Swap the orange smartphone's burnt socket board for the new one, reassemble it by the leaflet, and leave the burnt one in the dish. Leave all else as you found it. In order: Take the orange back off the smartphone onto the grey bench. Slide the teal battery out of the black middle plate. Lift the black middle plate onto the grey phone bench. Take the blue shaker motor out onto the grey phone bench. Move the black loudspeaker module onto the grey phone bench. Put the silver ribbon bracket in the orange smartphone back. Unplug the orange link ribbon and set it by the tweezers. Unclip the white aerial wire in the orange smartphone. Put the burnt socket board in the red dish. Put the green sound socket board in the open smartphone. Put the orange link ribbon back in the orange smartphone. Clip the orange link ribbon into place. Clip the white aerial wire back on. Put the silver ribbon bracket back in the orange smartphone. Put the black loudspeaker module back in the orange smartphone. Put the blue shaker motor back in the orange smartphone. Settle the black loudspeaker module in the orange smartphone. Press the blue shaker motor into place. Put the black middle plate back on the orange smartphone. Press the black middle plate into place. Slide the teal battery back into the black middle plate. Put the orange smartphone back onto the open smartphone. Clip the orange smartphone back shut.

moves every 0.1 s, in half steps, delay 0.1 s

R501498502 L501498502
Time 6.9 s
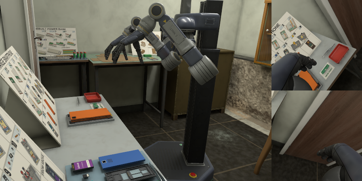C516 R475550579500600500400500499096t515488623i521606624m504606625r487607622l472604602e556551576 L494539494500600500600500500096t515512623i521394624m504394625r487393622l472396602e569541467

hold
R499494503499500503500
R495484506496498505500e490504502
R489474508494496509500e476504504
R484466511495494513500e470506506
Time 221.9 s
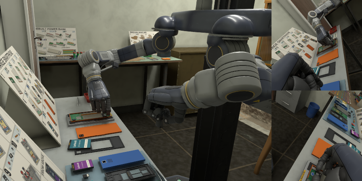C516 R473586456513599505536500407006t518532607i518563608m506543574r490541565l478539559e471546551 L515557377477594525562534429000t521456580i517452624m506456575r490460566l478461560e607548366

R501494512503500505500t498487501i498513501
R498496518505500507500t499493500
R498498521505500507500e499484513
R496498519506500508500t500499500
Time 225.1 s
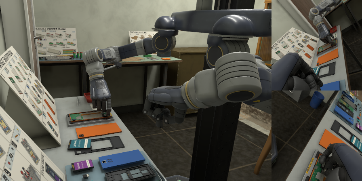C516 R472588464502599512535511407030t515515608i516578607m506543574r490540566l478539559e472542556 L515557377477594525562534429000t521456580i517452624m506456575r490460566l478461560e607548366

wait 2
R501502504i499504503
R501494504
R502486503i499504503
R501480502
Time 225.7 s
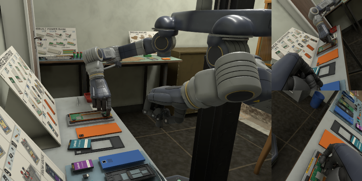C516 R471587464502599513536511407032t515515608i515580610m506543574r490540566l478539559e472542556 L515557377477594525562534429000t521456580i517452624m506456575r490460566l478461560e607548366

R501484502i500499499
Ri500497498
hold
Ri500498499
R502498499500502500500t501503499i501496499
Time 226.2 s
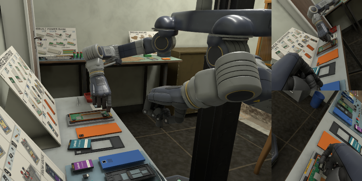C516 R472584464502599514536512407031t516515608i515579609m506543574r490540566l478539559e471540556 L515557377477594525562534429000t521456580i517452624m506456575r490460566l478461560e607548366

R505494489500508500500t500503500e495490496
R507492478497516499500t501512498i502489497m500500498r500501498l501500498e493490490
R511494463496534501500t500502499i500498499m500500501r500501500l501500500
R516498450496552501500t501509497i501492497m500500499r500500499l501500499
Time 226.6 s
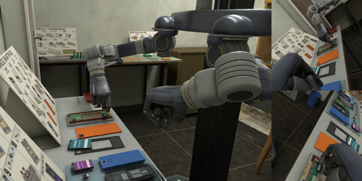C516 R472584462503599513530511405025t516519607i517574608m506543574r490540566l478539559e470539555 L515557377477594525562534429000t521456580i517452624m506456575r490460566l478461560e607548366

R518498441494560499500t500496500i499504501m500500501r500500501l500500501
R519498436493562500500
R519498433493562500500t500495501
R520498435493562500500e482500432
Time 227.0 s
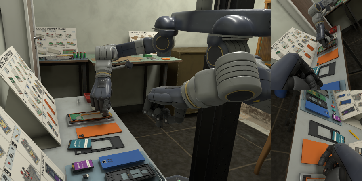C516 R475583450507599508493509401019t516523606i517571607m506543574r490540565l479539559e467539548 L515557377477594525562534429000t521456580i517452624m506456575r490460566l478461560e607548366

R520500435493564500500e485504418
R520500435493564500500e490510405
R520500435492562498500e499514396
R520498435493562500500e506510389
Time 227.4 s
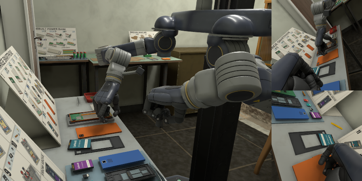C516 R480583433509600499444504417025t517519606i516575608m506543574r490540566l479539559e464540530 L515557377477594525562534429000t521456580i517452624m506456575r490460566l478461560e607548366

R519498436493564500500e516508382
R520500437493562500500e525508385
R517506447494552499500e530508403
R514512461496542501500e529508426
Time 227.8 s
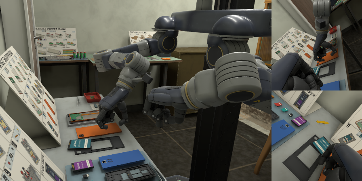C516 R484583420507599491415501447025t517519606i516575608m506543574r490540566l479539559e467542506 L515557377477594525562534429000t521456580i517452624m506456575r490460566l478461560e607548366

R510520479497524499500e520510459
R504520492
R500512500
R501504502
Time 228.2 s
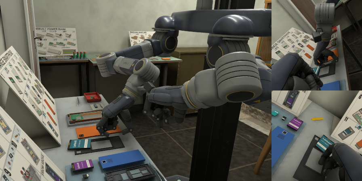C516 R486587412504599487404500470025t517519606i516575608m506543574r490540566l479539559e472544495 L515557377477594525562534429000t521456580i517452624m506456575r490460566l478461560e607548366

hold
hold
R501508502
R504518502498500501500
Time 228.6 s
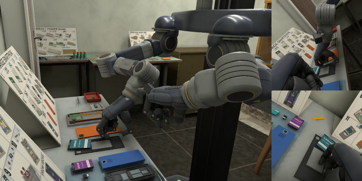C516 R486588412505599487405500470025t517519606i516575608m506543574r490540566l479539559e472544495 L515557377477594525562534429000t521456580i517452624m506456575r490460566l478461560e607548366

R504520502
R503516501
R501510502
R501506502
